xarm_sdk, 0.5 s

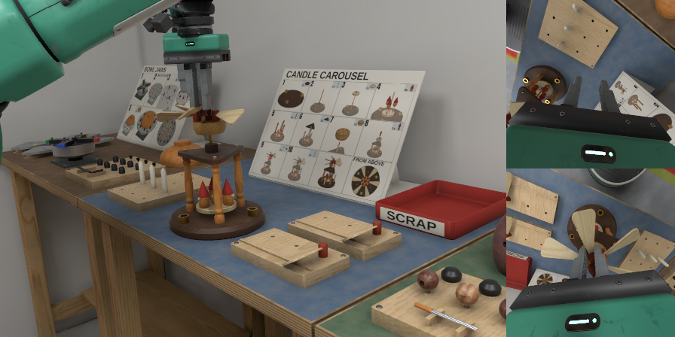R 520 -34 243, -1 -1 -100, -52 85 0, 14. L 652 209 252, 0 0 -100, 94 35 0, 32. Base. Camera -12 -865 362, 59 77 -24, 78 -62 -6
right.set_servo_cartesian([520.3, -33.8, 243.5, -179.8, -0.8, -148.5])
right.set_gripper_position(105)
left.set_servo_cartesian([651.8, 208.5, 251.5, -179.9, 0.1, 110.2])
left.set_gripper_position(244)
base.move(0.0, 0.0, 0.0)

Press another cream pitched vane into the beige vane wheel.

right.set_servo_cartesian([520.9, -34.1, 231.0, -179.9, -0.6, -148.3])
right.set_gripper_position(0)
left.set_servo_cartesian([651.9, 208.3, 251.5, -179.9, 0.1, 110.2])
